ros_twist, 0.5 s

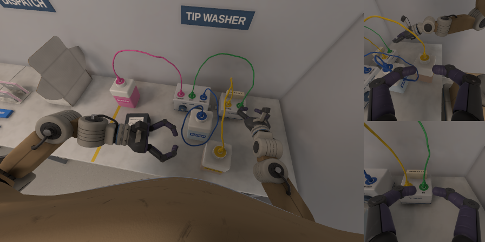R 471 -266 1000, 93 -7 -36, -8 -100 -2, 28, tips 0 -22 130, 0 22 130. L 242 35 1105, 12 -92 -37, -99 -13 -1, 28, tips 0 22 130, 0 -22 130. Base. Head 6 60. Camera 79 7 1519, 49 5 -87, 10 -100 0

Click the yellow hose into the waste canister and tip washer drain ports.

right_twist: {linear: {x: -0.072, y: -0.065, z: 0.069}, angular: {x: 0.00, y: -0.02, z: -0.08}}
right_gripper: {position: 0.028}
right_thumb: {thumb_x: 0.000, thumb_y: 0.000, thumb_z: 0.000}
right_index: {index_x: 0.000, index_y: 0.000, index_z: 0.000}
left_twist: {linear: {x: 0.022, y: 0.161, z: 0.021}, angular: {x: -0.02, y: 0.09, z: -0.06}}
left_gripper: {position: 0.028}
left_thumb: {thumb_x: 0.000, thumb_y: 0.000, thumb_z: 0.000}
left_index: {index_x: 0.000, index_y: 0.000, index_z: 0.000}
cmd_vel: {linear: {x: 0.000, y: 0.000}, angular: {z: 0.000}}
head: {pan: 0.00, tilt: 0.00}
